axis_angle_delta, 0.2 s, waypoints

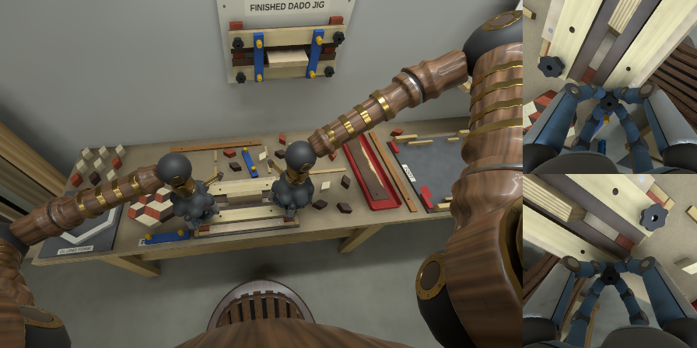R 437 -152 59, -1 0 -100, -22 -98 0, 29, tips 0 -24 178, 24 0 178, 0 24 178, -24 -1 178. L 440 166 60, 0 0 -100, -21 -98 0, 29, tips 0 23 178, 24 0 178, 0 -25 178, -24 0 178. Base. Camera 107 -9 784, 55 -7 -83, -13 -99 0

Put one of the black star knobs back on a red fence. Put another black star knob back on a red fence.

right position: 0.0 0.0 -0.4; rotation: -0.15 -0.97 -0.17 0.1; gripper: 1.4; thumb: 0.0 0.8 -0.4; index: -1.2 -0.1 -0.6; middle: 0.0 -1.3 -0.7; ring: 1.2 0.0 -0.6
left position: -0.1 0.0 -0.3; rotation: -0.51 -0.84 0.18 0.1; gripper: 1.4; thumb: 0.0 -0.8 -0.4; index: -1.4 0.0 -0.8; middle: 0.0 1.4 -0.7; ring: 1.5 0.0 -0.8
base: 0.0 0.0 0.0
